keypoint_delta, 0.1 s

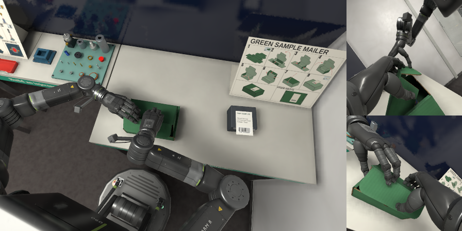R -94 766 236, 3 99 17, 17 -17 97, 62, tips 15 11 125, 21 87 125, 4 88 125, -12 85 122, -27 86 109. L -184 774 259, 59 71 -39, -63 70 34, 82, tips 16 3 124, 21 -92 125, 5 -97 125, -13 -89 121, -28 -91 108. Base. Camera 1715, 0 94 34, 100 0 0

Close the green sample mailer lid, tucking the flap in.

R500501500503497516498504483t500502500i500494500m500496500r500496500l500497500 L500500500504496499498502502t499498500i500500500m500502500r500500500l500500500 B500500500
